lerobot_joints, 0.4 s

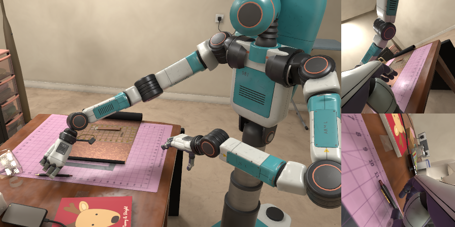R joints 52 33 -42 42 77 -37 -79, 714 -365 763, 40 -30 -87, 61 80 0, 12, tips 17 26 104, 18 69 105, 6 36 87, -9 31 78, -18 32 70. L joints 54 38 -83 122 61 -34 -9, 330 -88 854, 2 -34 -94, -7 94 -34, 93, tips 15 9 122, 21 -103 119, 4 -105 123, -13 -106 119, -28 -102 98. Torso joints 401. Camera 926 581 1478, -56 -69 -45, -79 62 4
{"right_j1.pos": 52.2, "right_j2.pos": 33.1, "right_j3.pos": -42.2, "right_j4.pos": 42.1, "right_j5.pos": 77.0, "right_j6.pos": -36.9, "right_j7.pos": -79.1, "right_grip.pos": 12, "right_thumb_x.pos": 17.4, "right_thumb_y.pos": 26.1, "right_thumb_z.pos": 103.7, "right_index_x.pos": 17.7, "right_index_y.pos": 68.9, "right_index_z.pos": 105.1, "right_middle_x.pos": 6.3, "right_middle_y.pos": 36.3, "right_middle_z.pos": 87.0, "right_ring_x.pos": -8.7, "right_ring_y.pos": 31.1, "right_ring_z.pos": 78.2, "right_little_x.pos": -18.0, "right_little_y.pos": 32.1, "right_little_z.pos": 70.0, "left_j1.pos": 53.6, "left_j2.pos": 38.5, "left_j3.pos": -83.3, "left_j4.pos": 121.7, "left_j5.pos": 61.2, "left_j6.pos": -33.6, "left_j7.pos": -8.6, "left_grip.pos": 100, "left_thumb_x.pos": 15.2, "left_thumb_y.pos": 9.5, "left_thumb_z.pos": 122.0, "left_index_x.pos": 21.3, "left_index_y.pos": -103.4, "left_index_z.pos": 119.1, "left_middle_x.pos": 4.0, "left_middle_y.pos": -104.9, "left_middle_z.pos": 122.9, "left_ring_x.pos": -12.6, "left_ring_y.pos": -105.6, "left_ring_z.pos": 119.4, "left_little_x.pos": -28.4, "left_little_y.pos": -101.5, "left_little_z.pos": 98.4, "t1.pos": 400.9}

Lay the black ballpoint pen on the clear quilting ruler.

{"right_j1.pos": 52.4, "right_j2.pos": 31.3, "right_j3.pos": -41.2, "right_j4.pos": 38.2, "right_j5.pos": 78.7, "right_j6.pos": -36.1, "right_j7.pos": -83.2, "right_grip.pos": 12, "right_thumb_x.pos": 17.4, "right_thumb_y.pos": 25.9, "right_thumb_z.pos": 104.1, "right_index_x.pos": 17.6, "right_index_y.pos": 69.3, "right_index_z.pos": 105.0, "right_middle_x.pos": 6.3, "right_middle_y.pos": 36.3, "right_middle_z.pos": 87.1, "right_ring_x.pos": -8.3, "right_ring_y.pos": 31.1, "right_ring_z.pos": 77.8, "right_little_x.pos": -17.7, "right_little_y.pos": 32.0, "right_little_z.pos": 70.3, "left_j1.pos": 53.6, "left_j2.pos": 38.5, "left_j3.pos": -83.3, "left_j4.pos": 121.6, "left_j5.pos": 61.3, "left_j6.pos": -33.6, "left_j7.pos": -8.7, "left_grip.pos": 100, "left_thumb_x.pos": 15.0, "left_thumb_y.pos": 9.4, "left_thumb_z.pos": 121.9, "left_index_x.pos": 21.3, "left_index_y.pos": -103.4, "left_index_z.pos": 119.1, "left_middle_x.pos": 4.0, "left_middle_y.pos": -104.9, "left_middle_z.pos": 122.9, "left_ring_x.pos": -12.6, "left_ring_y.pos": -105.6, "left_ring_z.pos": 119.4, "left_little_x.pos": -28.4, "left_little_y.pos": -101.5, "left_little_z.pos": 98.4, "t1.pos": 400.9}
